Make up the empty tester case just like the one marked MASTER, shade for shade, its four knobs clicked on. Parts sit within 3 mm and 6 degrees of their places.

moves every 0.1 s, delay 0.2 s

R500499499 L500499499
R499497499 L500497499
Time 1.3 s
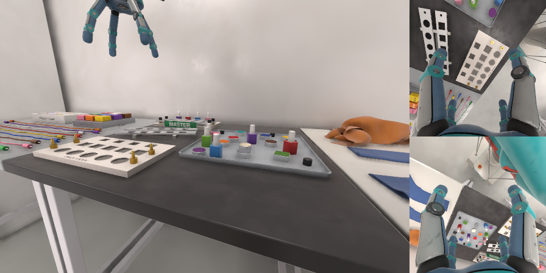C514 R529460273500600499422501563126t500427623i572500623m500572623r428500623e587421233 L457472349500600499578500437126t500573623i573500623m500427623r427500623e396444322 E539514

R499494499e501501504 L499494499e500497500
R499489499e501500506 L499489499e499492500
R499485499e501496505 L499485499e499486499
R499482499e500491504 L499481499e499482498
R499478499e499488503 L499478499e499479498
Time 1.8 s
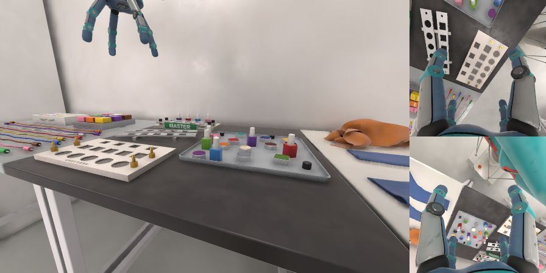C514 R528459273500600499422501563126t500427623i572500623m500572623r428500623e587423234 L457470349500600499578500437126t500573623i573500623m500427623r427500623e396444322 E539514

R500475499501500499500e498486502 L500475499501500500500e500478499
R500474500e498485501 L500474499e501478499
R499477499500500500500e498485501 L499477500e500479499
R499478499e499484501 L499477500e500479499
R500478500e499483500 L500478499e500478499
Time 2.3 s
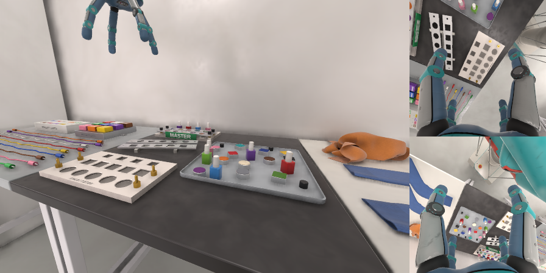C514 R525459273501600500422501563126t500427623i572500623m500572623r428500623e582428236 L453471349500600500578500437126t500573623i573500623m500427623r427500623e392445321 E539514

R500478500e499483500 L500478499e500478499
R500478499e499483500 L500478499e500479499
R499479499e499483500 L499479500e500479499
R499479499e498483500 L500478500e500479499
R500479500e499484500 L500479499e500481500
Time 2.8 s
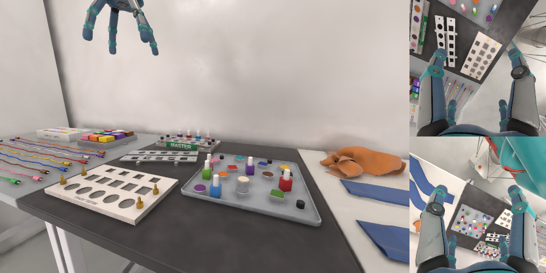C514 R525459272501600500422501563126t500427623i572500623m500572623r428500623e582431235 L453471348500600500578500438126t500573623i573500623m500427623r427500623e392445319 E539514

R500479500e499484500 L500480499e500481500
R500480500e499483500 L499481500e500481500
R499479499e499483500 L499478500e500480500
R499479499e499483500 L500478499e500480500
R500478500e499483500 L500478499e500481500
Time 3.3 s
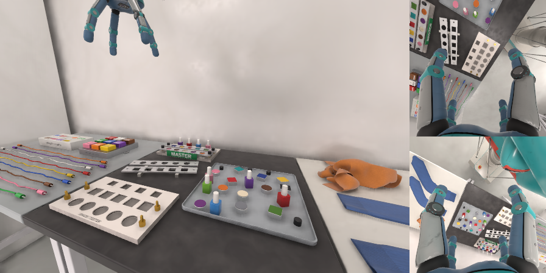C514 R529459272501600500424501565126t500427623i572500623m500572623r428500623e584432233 L458471349500600500576500436126t500573623i573500623m500427623r427500623e397445322 E539514

R500479500e499484501 L500480500e500482500
R500481499e500484501 L500481500e500482500
R500480499e500484501 L500480499e500481500
R500479499e499483501 L499479499e500481501
R499478500e499482501 L499478499e500481501
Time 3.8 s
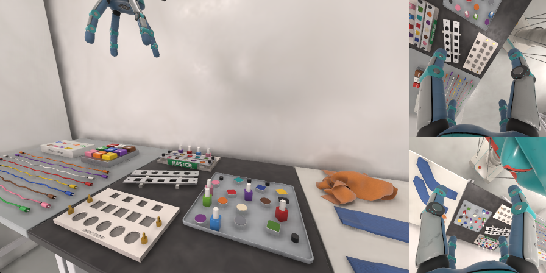C514 R527462273501600500422501562126t500427623i572500623m500572623r428500623e582437237 L454474349500600500578500438126t500573623i573500623m500427623r427500623e394448320 E539514

R499478500e499482501 L500478500499500500500e501480501
R500477499e499482501 L500477500e501480501
R500478499e499483501 L500478499e500482501
R499479500e499484502 L499479499e500483501
R499480500e500485502 L499480500e500484502
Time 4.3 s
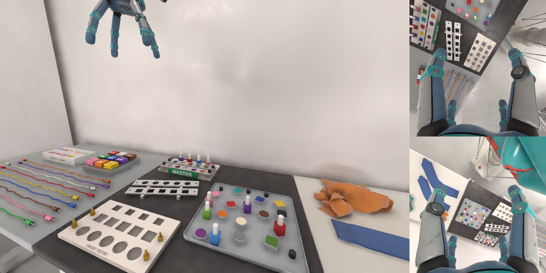C514 R531461267501600500422501563126t500427623i572500623m500572623r428500623e586437230 L459472344500600499578500437126t500573623i573500623m500427623r427500623e399447316 E539514

R500482500e501486502 L500482500e500483501
R500486499e502488502 L500486499e499485501
R500490499e501494503 L500490499e499492502
Le500499502
hold
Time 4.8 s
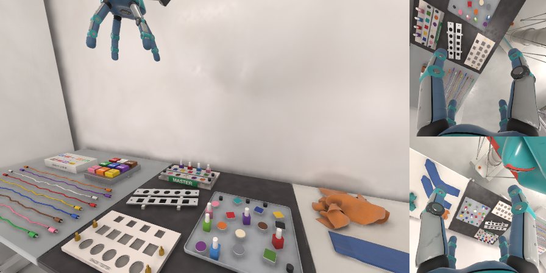C513 R526459273501600500423501563126t500427623i572500623m500572623r428500623e581436236 L455471349500600499578500437126t500573623i573500623m500427623r427500623e394446322 E539514

L500497499
hold
L499498499
hold
E500512
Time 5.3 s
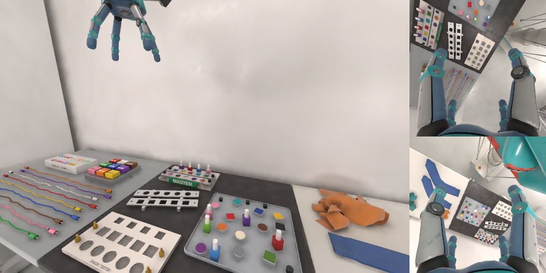C513 R526461273501600500423501563126t500427623i572500623m500572623r428500623e581437237 L455472349500600499578500437126t500573623i573500623m500427623r427500623e394447323 E539514

E501538
E503566
E503580
E503571
E502545
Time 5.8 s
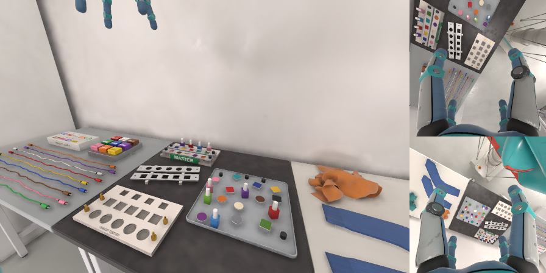C522 R528462273501600500423501564126t500427623i572500623m500572623r428500623e582439236 L457474350500600499577500436126t500573623i573500623m500427623r427500623e397449323 E539521

hold
hold
hold
hold
hold
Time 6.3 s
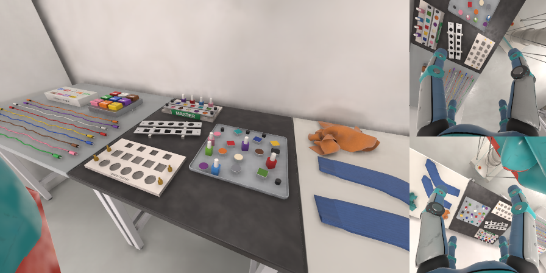C535 R529456274501600500423501564126t500427623i572500623m500572623r428500623e583432238 L458467351500600499577500437126t500573623i573500623m500427623r427500623e397442324 E540535

hold
B500500499
B500500495
B500500487
B500500477
L500498499 B500499469
B500498463
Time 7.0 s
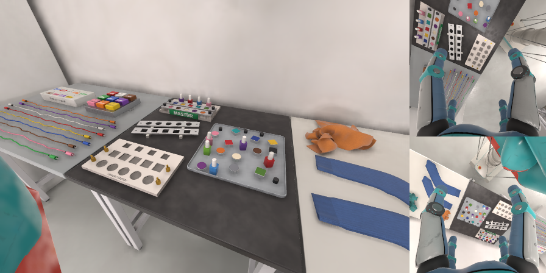C536 R529456274501600500423501564126t500427623i572500623m500572623r428500623e583432238 L458467351500600499577500437126t500573623i573500623m500427623r427500623e397442324 E540536

R501499500 L501499500 B500497456
R501499500 B500496448
B500495442
B500494437
L501499500 B500492434
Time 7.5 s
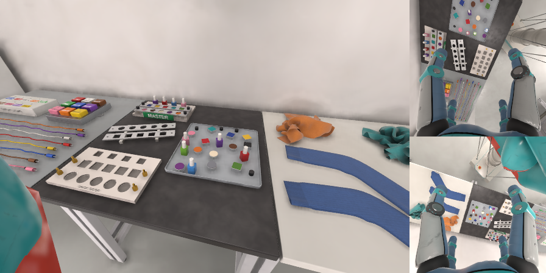C536 R528455271501600500425501566126t500427623i572500623m500572623r428500623e581432235 L459467350500600499576500434126t500573623i573500623m500427623r427500623e396442323 E540536

B500490428
R500499499 B501488423
B501486420
B501484419
B501481418
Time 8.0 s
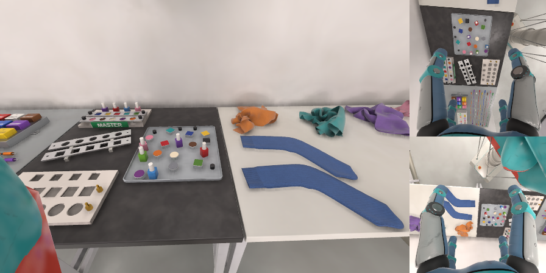C536 R531456273501600500424501565126t500427623i572500623m500572623r428500623e584433238 L462467351500600499576500435126t500573623i573500623m500427623r427500623e398442323 E540536

R500498499 L500498499 B501479421
B501476426
B501474428
B501471431
B500469435
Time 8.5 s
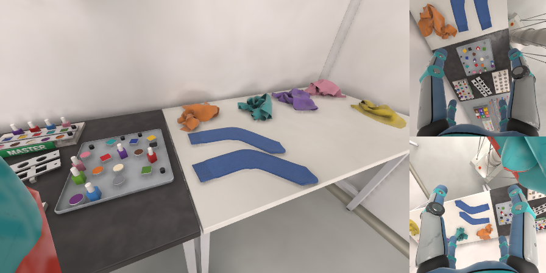C536 R532455272501600500425501566126t500427623i572500623m500572623r428500623e585432237 L464466351500600499575500434126t500573623i573500623m500427623r427500623e399441324 E540536

B499466438
B499464443
B499462446
B499460455
B498458463
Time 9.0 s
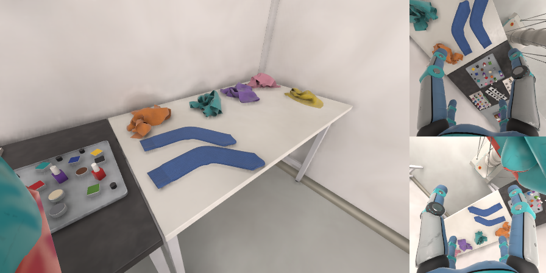C535 R531453271501600500425501566126t500427623i572500623m500572623r428500623e584430236 L462464350500600499575500434126t500573623i573500623m500427623r427500623e398439324 E540536

L499499499 B498456473
B497454474
B496452482
B496451488
R497498498500500500500 B496451486
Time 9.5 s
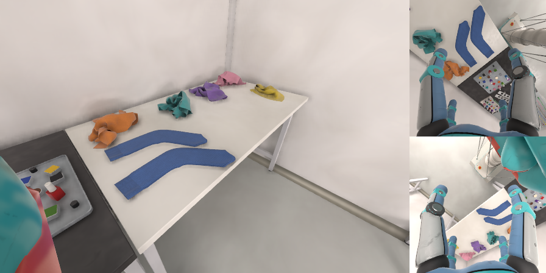C535 R531456272501600500424501565126t500427623i572500623m500572623r428500623e584433236 L461467350499600499577500436126t500573623i573500623m500427623r427500623e399442325 E540536

L499499498 B495450495
R500499500 B489450499
B478451489
B468454476
B459455476
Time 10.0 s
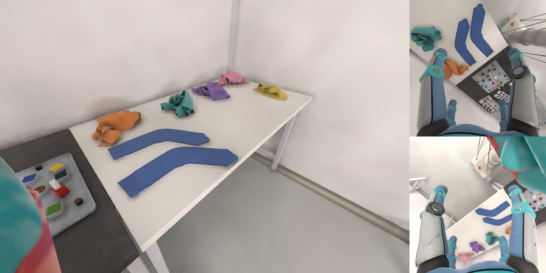C535 R530456273500600499424501564126t500427623i572500623m500572623r428500623e583433235 L460467350499600499577500436126t500573623i573500623m500427623r427500623e398442324 E540536

B450456476
R499499499 B443457476
L498498498 B437458477
B433459477
B431460477
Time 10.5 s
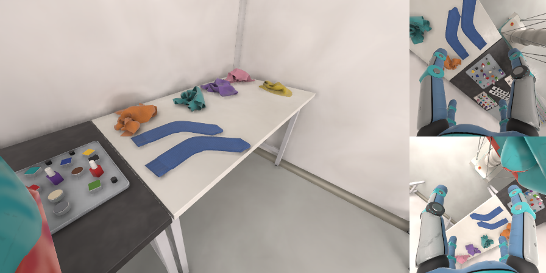C536 R527454275500600499423501564126t500427623i572500623m500572623r428500623e583431241 L456465351500600499577500437126t500573623i573500623m500427623r427500623e397440327 E540536

B432461478
R499499500 B435462478
B440463478
L500499500 B446464479
B455465479
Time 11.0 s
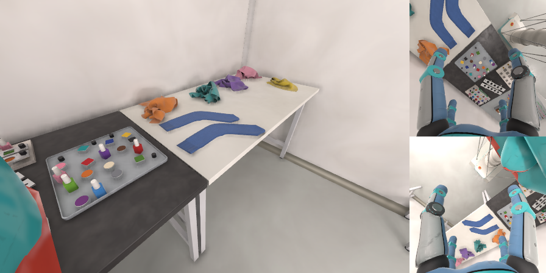C536 R531455273501600500423501564126t500427623i572500623m500572623r428500623e585432237 L460467350500600499577500436126t500573623i573500623m500427623r427500623e399442325 E540536

B466465479
B476465478
B487465478
B495465480
B498465491
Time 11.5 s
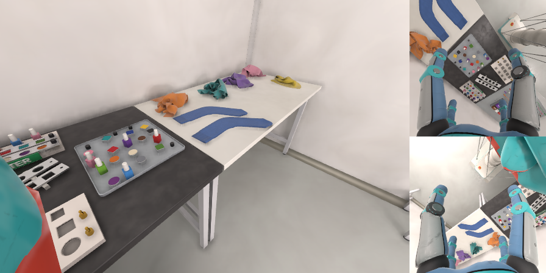C536 R528455271501600500424501565126t500427623i572500623m500572623r428500623e582432236 L458466349500600500577500436126t500573623i573500623m500427623r427500623e397442325 E540536

L500499501 B498465506
B498465516
B498465521
L499499498 B498466527
R500499501 B498467532
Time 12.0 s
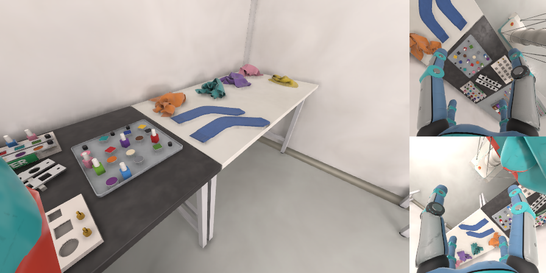C536 R527455272501600500423501564126t500427623i572500623m500572623r428500623e582432235 L457466349500600499577500436126t500573623i573500623m500427623r427500623e397442324 E540536

B498467536
R499499500 B497469540
L499498499 B497470541
B497472541
B496473548
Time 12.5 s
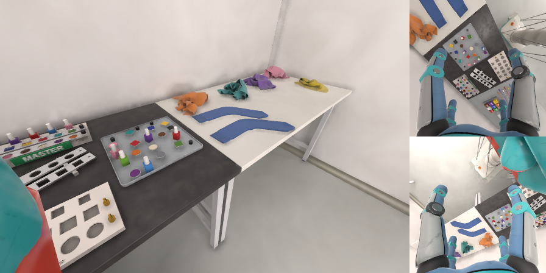C536 R527455273500600500422501563126t500427623i572500623m500572623r428500623e583432236 L455466349500600499578500437126t500573623i573500623m500427623r427500623e397441324 E540536

B496474556
B496476555
R499499499 B495478557
B495480563
L498499500 B496482563
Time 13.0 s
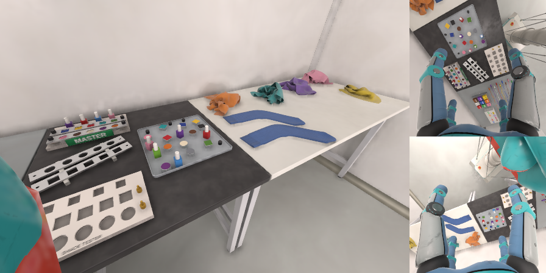C535 R528455274501600500421501561126t500427623i572500623m500572623r428500623e584432238 L454466349500600499579500439126t500573623i573500623m500427623r427500623e397442323 E540536

B496484566
B497486572
R499498500 B498489575
B498491579
L499499499 B498493581
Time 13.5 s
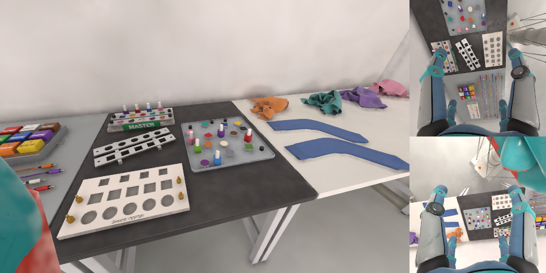C535 R527455275501600500422501562126t500427623i572500623m500572623r428500623e583432238 L454467351500600499578500438126t500573623i573500623m500427623r427500623e397442326 E540536

R499499499 B499496581
B500499583
B501501585
R500499500 L500498500 B502503588
B502506587
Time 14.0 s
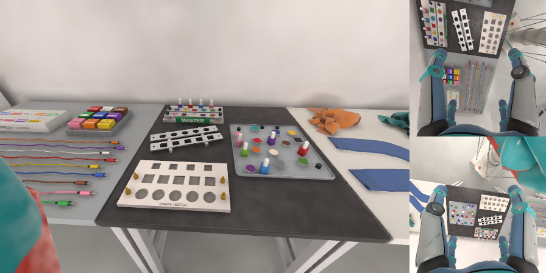C537 R529458273500600500422501563126t500427623i572500623m500572623r428500623e584435238 L456469348500600499578500437126t500573623i573500623m500427623r427500623e396445321 E540536

B502508587
B502511586
B501514584
L499499500 B501517582
B501520577
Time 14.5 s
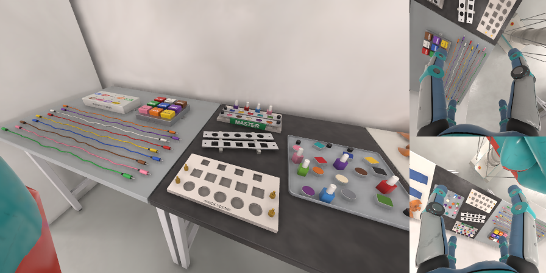C535 R528455277500600499421501561126t500427623i572500623m500572623r428500623e584432239 L454467351500600499579500439126t500573623i573500623m500427623r427500623e398442326 E540536

B500523571
B498525568
B497528569
B497531573
R498499500 B498533574
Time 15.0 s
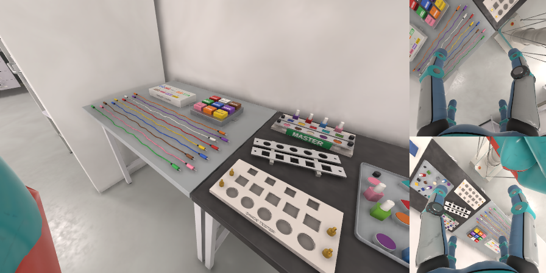C536 R529454274500600499423501564126t500427623i572500623m500572623r428500623e584431238 L458466351500600499577500436126t500573623i573500623m500427623r427500623e397441324 E540536

B499536572
B500538572
B501540569
B503543567
B505544570
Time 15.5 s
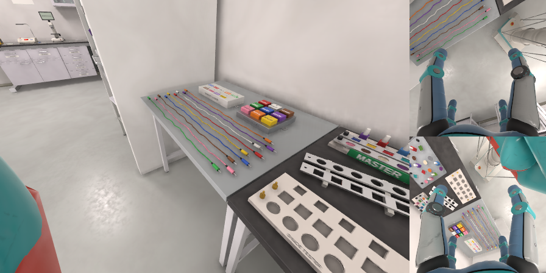C535 R528453270500600500422501563126t500427623i572500623m500572623r428500623e584430233 L456464346500600499578500438126t500573623i573500623m500427623r427500623e398439321 E540536

B507546556
B507549540
B507550535
B506552531
L500499501 B505553527
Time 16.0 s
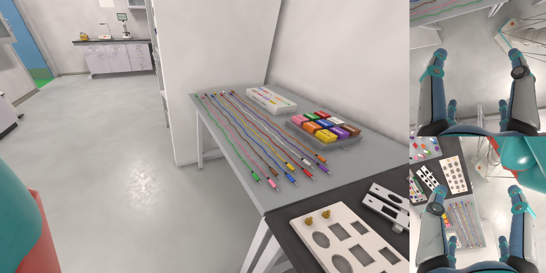C536 R527456276500600500422501562126t500427623i572500623m500572623r428500623e582432239 L454467351500600499578500438126t500573623i573500623m500427623r427500623e396442325 E540536

B505555523
B504556518
B503557514
B503558514
B502559517
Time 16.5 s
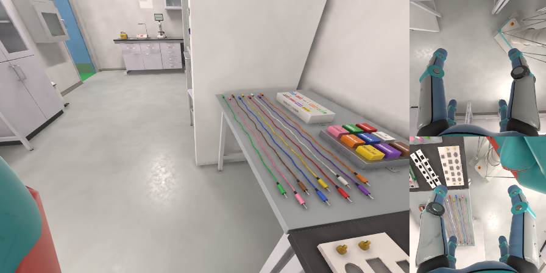C535 R529455276500600499423501564126t500427623i572500623m500572623r428500623e583432239 L458467353500600499577500436126t500573623i573500623m500427623r427500623e397442327 E540536

B502560505
B502561503
B501561506
B501562497
hold
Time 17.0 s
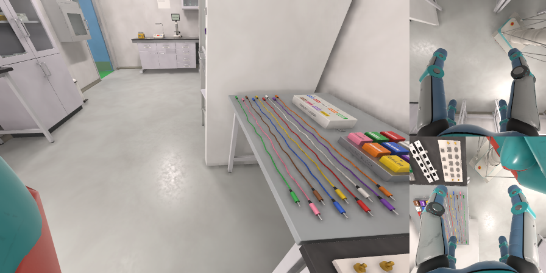C535 R526457275500600499423501563126t500427623i572500623m500572623r428500623e580434238 L455468351499600499578500437126t500573623i573500623m500427623r427500623e395443325 E540536

L500498499
hold
hold
hold
hold
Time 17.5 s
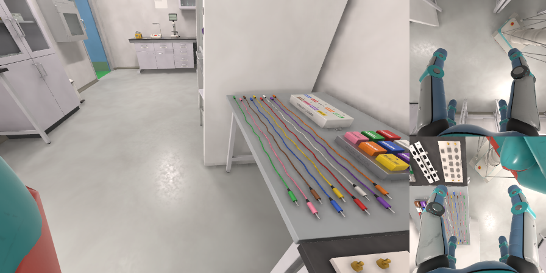C535 R526457274500600499423501564126t500427623i572500623m500572623r428500623e580434238 L456468352500600499577500436126t500573623i573500623m500427623r427500623e395443325 E540536

R501499500
hold
hold
hold
B500500500 E498501
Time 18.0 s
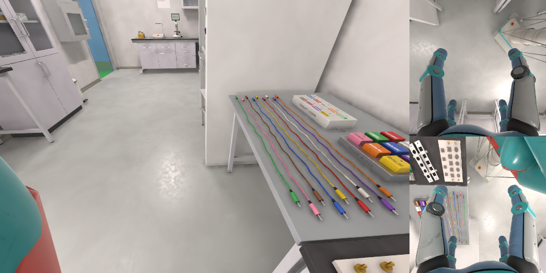C535 R526457274500600499423501564126t500427623i572500623m500572623r428500623e581434238 L456468351500600499577500436126t500573623i573500623m500427623r427500623e395443325 E540536

E485502
E462504
E433506
E404509
E378511
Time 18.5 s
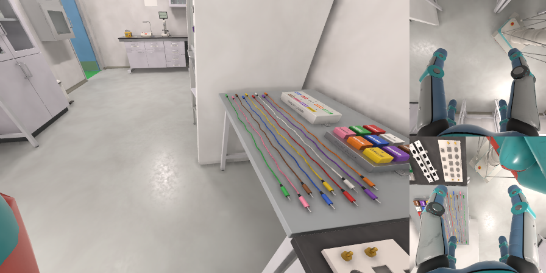C536 R524457276501600500420501559126t500427623i572500623m500572623r428500623e580433243 L449468349500600499581500441126t500573623i573500623m500427623r427500623e390443319 E535536

E357513
E343515
E336516
E337516
E345515
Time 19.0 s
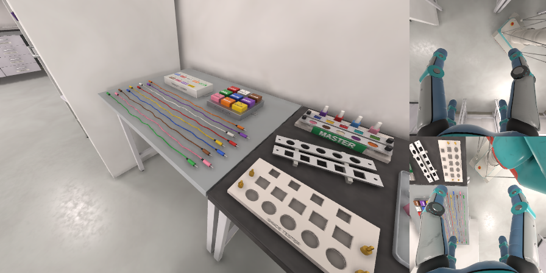C539 R494452280501600500400501498126t500427623i572500623m500572623r428500623e558428288 L390463292500600499600500502126t500573623i573500623m500427623r427500623e361438232 E494540

E360513
E382511
E410508
E441505
hold
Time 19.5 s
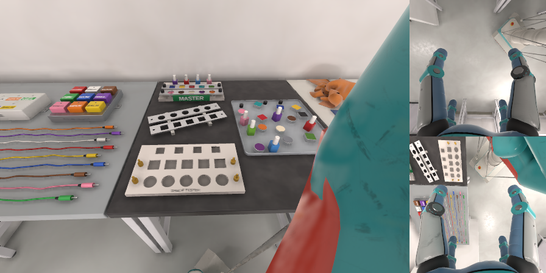C545 R455451260500600500433501426126t500427623i572500623m500572623r428500623e493428313 L374463193501600500567500574126t500573623i573500623m500427623r427500623e398438131 E449544

hold
hold
hold
hold
hold
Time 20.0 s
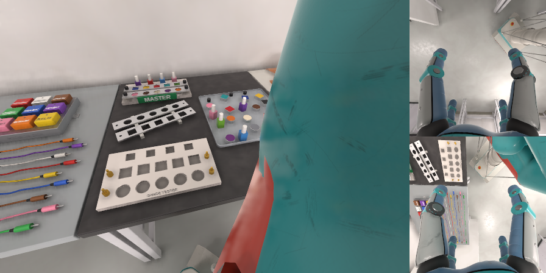C544 R449452252500600501448501415126t500427623i572500623m500572623r428500623e477429311 L383463171501600500552500586126t500573623i573500623m500427623r427500623e418438115 E440545

hold
R502500501t500508500i492500500m500492500r508500500
R503501502t500512500i488500500m500488500r512500500e503497504
R502501501t500511500i489500500m500489500r511500500e504496504
Rt500509499i490500499m500490499r510500499
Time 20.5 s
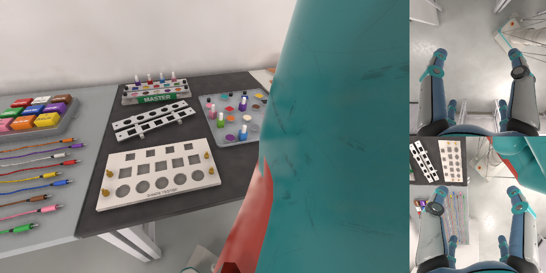C544 R449452253500600501448501414123t500432624i568500624m500568624r432500624e477429312 L383463171501600500552500586126t500573623i573500623m500427623r427500623e418438115 E440545

Rt500506500i490500500m500490500r510500500
Rt500505500i489500500m500489500r511500500
Rt500505500i488500500m500488500r512500500
Rt500506500i489500500m500489500r511500500
R501498499t500508500i489500500m500489500r511500500
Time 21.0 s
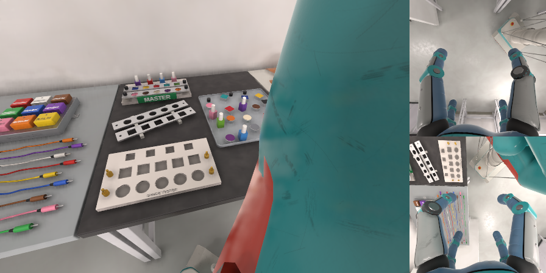C544 R450453253500600501448501414093t500445623i551500623m500551623r449500623e478428313 L383463171501600500552500586126t500573623i573500623m500427623r427500623e418438115 E440545

R502497499t500508500i488500500m500488500r512500500
Rt500509500i488500500m500488500r512500500
R501499500t500508500i488500500m500488500r512500500
Rt500512500i487500500m500487500r513500500
Rt500512500i487500500m500487500r513500500
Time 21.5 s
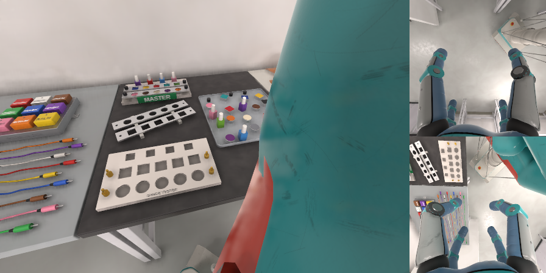C544 R450452253500600501448501415064t500457623i534500624m500534624r466500624e478427312 L383463171501600500552500586126t500573623i573500623m500427623r427500623e418438115 E440545

Rt500512500i494500500m500494500r506500500
Rt500513499i494500499m500494499r506500499
Rt500504500i496500499m500496499r504500499
Rt500510496i482500492m500482492r518500492
Rt500503500i499500500m500499500r501500500
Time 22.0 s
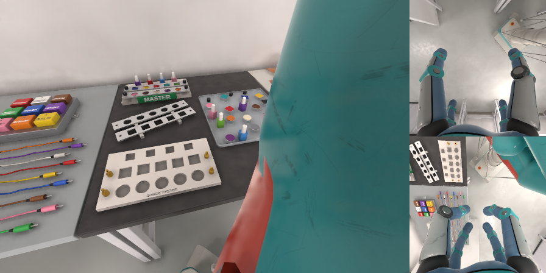C544 R450452253500600501448501415033t500475623i522500623m500522623r478500623e478427312 L383463171501600500552500586126t500573623i573500623m500427623r427500623e418438115 E440545

R499499500499501501500t500503500
R497500499498502502500i505500503m500505503r495500503
R494501499496503503500t500511495i485500492m500485492r515500492
R491501500495505504500t500501501i502500501m500502501r498500501
R489501500494506506500
